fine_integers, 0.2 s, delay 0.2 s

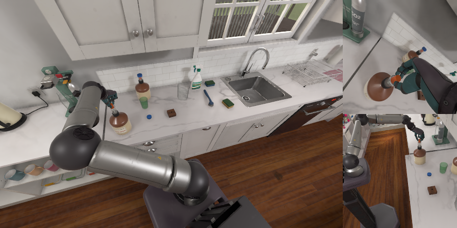R 683 163 274, 1 0 -100, 91 -41 0, 14, tips 16 32 124, 24 62 126, 7 59 126, -10 43 56, -22 42 51. Base. Camera 10 116 833, 56 -33 -76, -51 -86 0
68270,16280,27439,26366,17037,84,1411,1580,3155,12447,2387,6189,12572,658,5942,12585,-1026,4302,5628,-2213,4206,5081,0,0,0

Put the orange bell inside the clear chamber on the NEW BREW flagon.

68308,16204,26164,26357,17028,108,1208,1585,3189,12454,2384,6189,12573,659,5942,12586,-1058,4246,5592,-2156,4159,5119,-2,-9,1
